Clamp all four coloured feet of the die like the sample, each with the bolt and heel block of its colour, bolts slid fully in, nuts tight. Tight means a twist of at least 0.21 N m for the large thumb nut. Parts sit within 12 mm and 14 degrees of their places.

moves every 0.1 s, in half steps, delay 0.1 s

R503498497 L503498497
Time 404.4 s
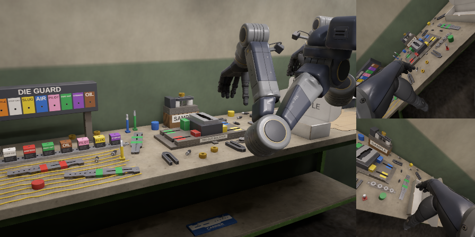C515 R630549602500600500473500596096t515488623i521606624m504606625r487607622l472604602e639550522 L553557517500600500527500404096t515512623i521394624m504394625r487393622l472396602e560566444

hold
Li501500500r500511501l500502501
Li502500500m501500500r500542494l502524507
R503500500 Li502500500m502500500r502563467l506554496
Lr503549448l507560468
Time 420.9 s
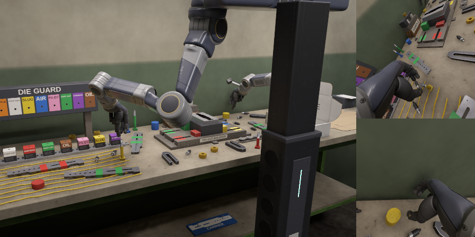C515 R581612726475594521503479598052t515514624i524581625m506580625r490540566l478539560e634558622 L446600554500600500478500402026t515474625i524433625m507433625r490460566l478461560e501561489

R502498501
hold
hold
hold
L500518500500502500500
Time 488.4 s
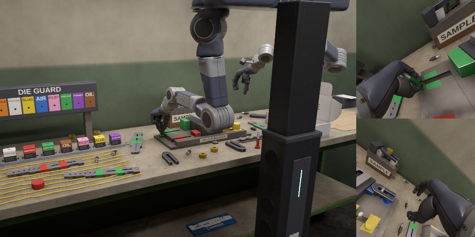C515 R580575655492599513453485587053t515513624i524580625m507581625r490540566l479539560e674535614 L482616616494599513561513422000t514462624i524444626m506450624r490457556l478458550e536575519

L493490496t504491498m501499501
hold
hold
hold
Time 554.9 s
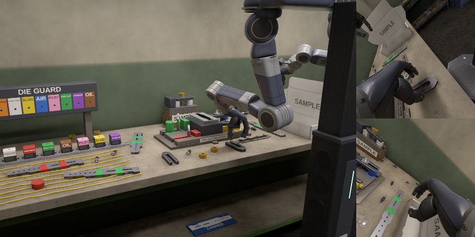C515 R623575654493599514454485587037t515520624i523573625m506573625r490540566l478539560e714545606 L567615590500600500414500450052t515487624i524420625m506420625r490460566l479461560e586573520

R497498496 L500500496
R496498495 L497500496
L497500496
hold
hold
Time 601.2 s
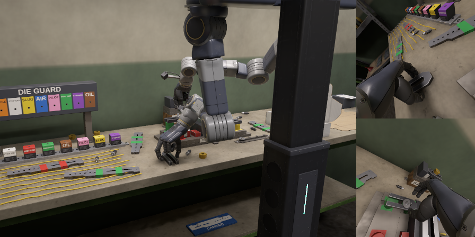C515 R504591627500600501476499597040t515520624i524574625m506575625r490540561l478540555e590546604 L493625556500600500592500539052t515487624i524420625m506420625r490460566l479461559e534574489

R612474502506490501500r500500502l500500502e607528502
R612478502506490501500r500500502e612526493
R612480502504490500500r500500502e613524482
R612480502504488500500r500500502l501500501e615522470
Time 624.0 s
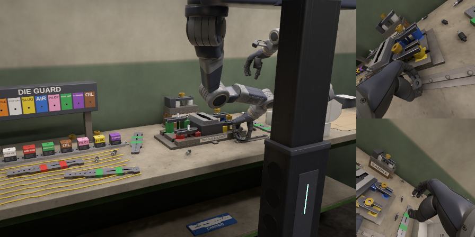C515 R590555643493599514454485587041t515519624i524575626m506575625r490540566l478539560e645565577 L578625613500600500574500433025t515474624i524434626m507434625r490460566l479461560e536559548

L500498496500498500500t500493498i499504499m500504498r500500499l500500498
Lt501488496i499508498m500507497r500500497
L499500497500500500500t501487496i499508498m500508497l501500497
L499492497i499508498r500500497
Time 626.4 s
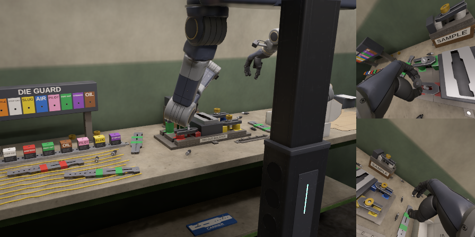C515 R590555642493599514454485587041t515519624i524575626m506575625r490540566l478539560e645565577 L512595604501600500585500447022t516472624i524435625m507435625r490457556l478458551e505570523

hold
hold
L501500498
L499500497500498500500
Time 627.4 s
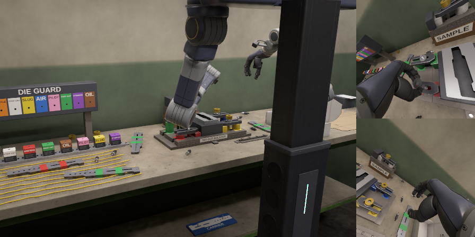C515 R590555643493599514454485587041t515519624i524575626m506575625r490540566l478539560e645565577 L512599605500600500585500448022t516472624i524435625m507435625r490457556l478458551e506571521

L508524493
L506520497
L504510497
hold
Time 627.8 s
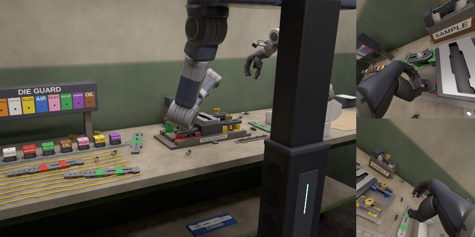C515 R590555642493599514454485587041t515519624i524575626m506575625r490540566l478539560e645565577 L514603604500600500585500447022t516472624i524435625m507435625r490457556l478458551e507572519

L499500497
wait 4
L498498499
hold
hold
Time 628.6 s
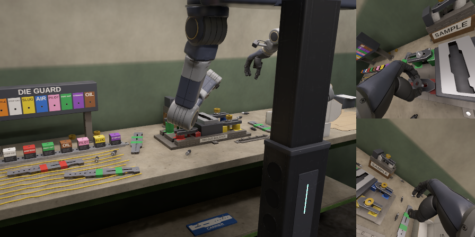C515 R590555643493599514454485587041t515519624i524575626m506575625r490540566l478539560e645565577 L514604604500600500585500447022t516472624i524435625m507435625r490457556l478458551e507572519

L499500497
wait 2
L500502496
L500504496
hold
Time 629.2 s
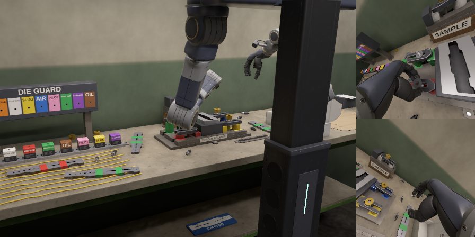C515 R590555643493599514454485587041t515519624i524575626m506575625r490540566l478539560e645565577 L514604604500600500585500447022t516472624i524435625m507435625r490457556l478458551e507572519

L499502497
L499504497
L499506497
L499506497
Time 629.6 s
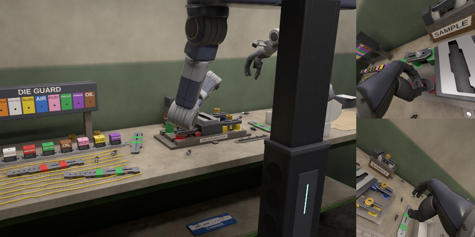C515 R590555643493599514454485587041t515519624i524575626m506575625r490540566l478539560e645565577 L514605604500600500585500447022t516472624i524435625m507435625r490457556l478458551e507572518

L499504497
hold
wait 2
L499506497
L499510497
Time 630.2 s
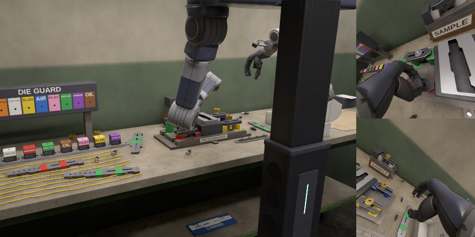C515 R590555643493599514454485587041t515519624i524575626m506575625r490540566l478539560e645565577 L514606604500600500585500447022t516472624i524435625m507435625r490457556l478458551e507572518

L499508497
hold
hold
hold
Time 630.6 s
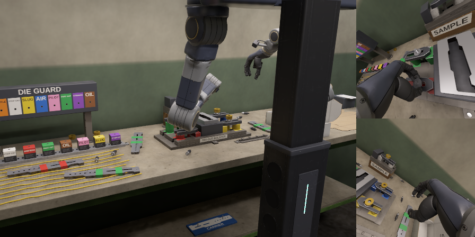C515 R590555643493599514454485587041t515519624i524575626m506575625r490540566l478539560e645565577 L514608604500600500585500447022t516472624i524435625m507435625r490457556l478458551e508572517

Lt500494499i499504499m500503499
Lt501500500i500501500m500501500
Lt500501500i500498500m500498500
L499498497500502500500t500502500i500497500m500497500
Lt500503500i500496500m500496500
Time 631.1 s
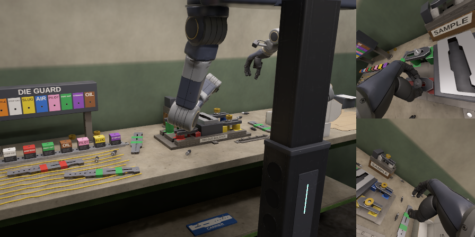C515 R590555643493599514454485587041t515519624i524575626m506575625r490540566l478539560e645565577 L514608604500600500585500447025t516474624i524434625m507433625r490457556l478458551e508572517

L501496498t500508500i500491500m500492500r500501502l500501501
L501474498502498501500i500492500m500492500r500503503l500501503
L498450495503500499500t499505500r500502506l500501503
L489436478512508495500r500501504l501502506
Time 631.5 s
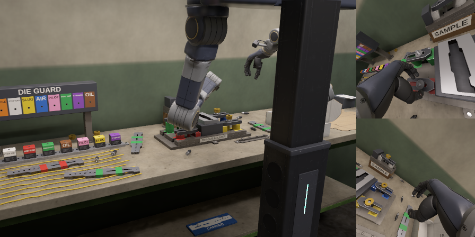C515 R590555643493599514454485587041t515519624i524575626m506575625r490540566l478539560e645565577 L514604604500600501585501447041t516481624i524425625m507425625r490460559l478459553e508572518

L477434461521516490500r500500503l501501504
L470442446528522485500r500500502l501501504
L466450440532524483500r500500502l500500502
L462456438534526482500r500500502l500500502
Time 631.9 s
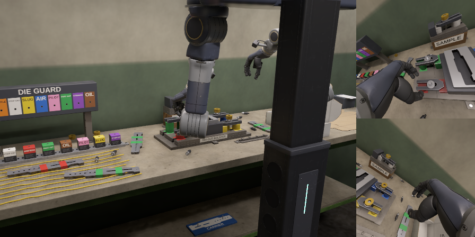C515 R590555642493599514454485587041t515519624i524575626m506575625r490540566l478539560e645565577 L509591596510598516577502437043t515482624i524424625m507424625r490460563l479461558e516575503

L460460439535526480500r500500502
L458462442533526479500r500500502
L459462445529528479500
L462462447527528478500
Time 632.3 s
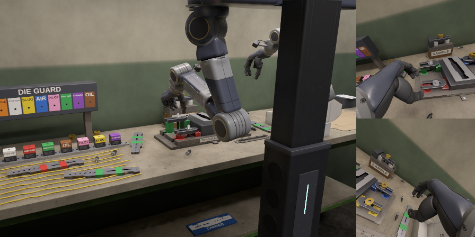C515 R591555642493599514454485587041t515519624i524575626m506575625r490540566l478539560e645565577 L502582584529589536565509425043t515483624i524424625m507424625r490460566l479461560e544571488

L469468455524524481500
L479476467518518487500
L491486482
L499494493502502496500
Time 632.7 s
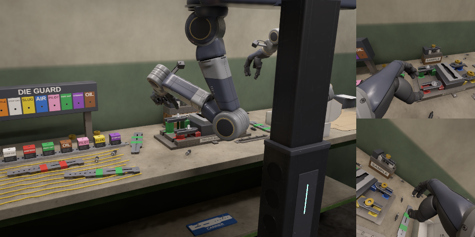C515 R590555642493599514454485587041t515519624i524575626m506575625r490540566l478539560e645565577 L496576576545578543554514417043t515483624i524424625m507424625r490460566l479461560e544572492

L503498499
hold
B500501500
B502507501
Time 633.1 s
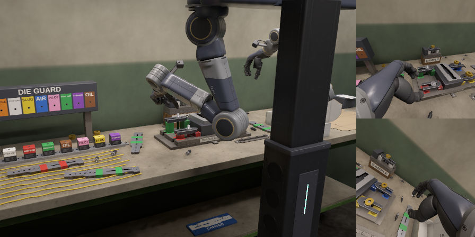C515 R590555643493599514454485587041t515519624i524575626m506575625r490540566l478539560e645565577 L496575576546578543554513417043t515483624i524424625m507424625r490460566l479461560e544572493

B505517502
B508528502
B511538503
B514546504
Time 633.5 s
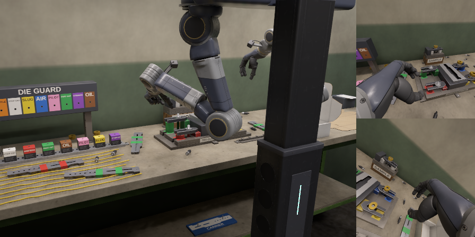C515 R582555641493599513454485587041t515519624i524575626m506575625r490540566l478539560e638565576 L488575574545578543555514417043t515483624i524424625m507424625r490460566l479461560e537572491

B516553505
B517558505
B517562506
B518563506
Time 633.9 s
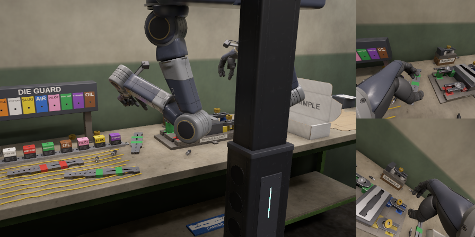C515 R558555637493599513452485586041t515519624i524575626m506575625r490540566l478539560e614565572 L465576568545578543556513418043t515483624i524424625m507424625r490460566l479461560e514572486

B518563506
B518562506
B517559505
B515553505
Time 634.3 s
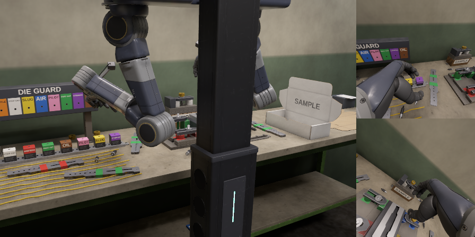C515 R528555630493599513451485586041t515519624i524575626m506575625r490540566l478539560e585565567 L436575560544578544557513419043t515483624i524424625m507424625r490460566l479461560e487572479

B513546504
B511538504
B508528502
B505518502
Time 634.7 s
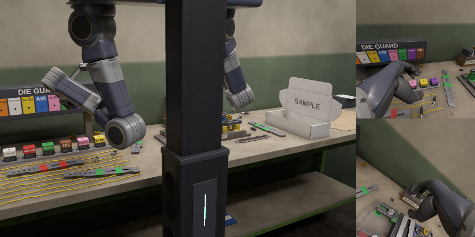C515 R503555624493599513449485585041t515519624i524575626m506575625r490540566l478539560e563565562 L412576553544578545559513420043t515483624i524424625m507424625r490460566l479461560e466572473

hold
hold
hold
hold
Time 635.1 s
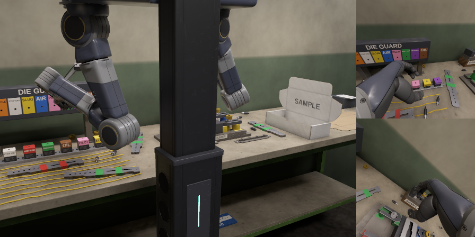C515 R500555624493599513449485585041t515519624i524575626m506575625r490540566l478539560e558565561 L410575552543578545559513420043t515483624i524424625m507424625r490460566l479461560e462572472

hold
hold
hold
hold
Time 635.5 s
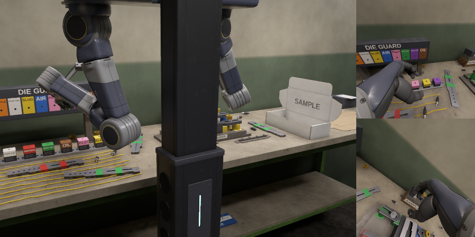C515 R500555624492599513449485585041t515519624i524575626m506575625r490540566l478539560e558565561 L410575552543578545559513420043t515483624i524424625m507424625r490460566l479461560e462572472

hold
hold
hold
R499506497e500508500 L499508497e500508500
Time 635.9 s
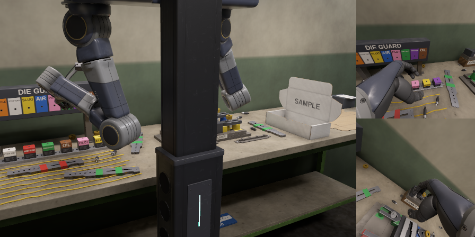C515 R500555624492599513449485585041t515519624i524575626m506575625r490540566l478539560e558565561 L410575552543578545559513420043t515483624i524424625m507424625r490460566l479461560e462572472

R499522497e500522500 L499522497e500524500
R499538497e498538499 L499538497e500538500
R499548497e497546494 L501548498e503542499
R499550497e496546491 L501550498e503542499
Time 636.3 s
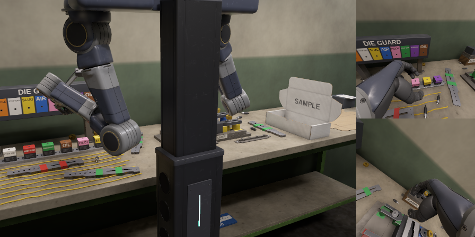C515 R500561624493599513449485585041t515519624i524575626m506575625r490540566l478539560e558569561 L410582552543578545559513420043t515483624i524424625m507424625r490460566l479461560e462577472

R501544498e498544496 L501544498e501540498
R501540498e500542500 L499542497e500540500
R499538497e501540503 L499538497e499542502
R499534497e503538506 L499534497e497542501
